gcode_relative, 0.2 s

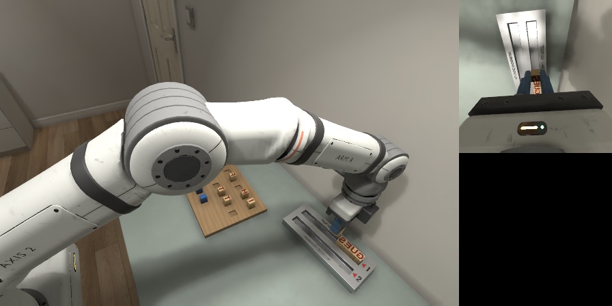R 755 -139 920, 1 0 -100, 100 9 1, 19. Base. Camera 360 -267 1417, 39 65 -65, 87 -50 1

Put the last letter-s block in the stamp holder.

G91 G1 X-0.8 Y0.1 Z-12.4 A0.0 B0.0 C0.0 S9.0
